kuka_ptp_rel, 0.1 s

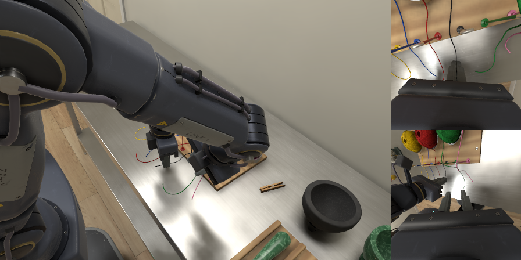R joints 2 20 -19 105 19 60 -29, 419 -245 137, 2 50 -86, -4 -86 -50, 24. L joints -38 61 2 86 -23 48 35, 421 -110 20, -1 0 -100, -37 -93 1, 1. Torso joints 505. Camera 158 -535 609, 48 55 -68, 77 -64 3

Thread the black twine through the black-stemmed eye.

R: PTP_REL {A1 0.38, A2 0.45, A3 0.59, A4 0.03, A5 1.54, A6 -0.49, A7 -0.50}
L: PTP_REL {A1 0.90, A2 -2.39, A3 0.73, A4 -0.23, A5 1.99, A6 1.07, A7 0.64}
L: GRIP(3.0)
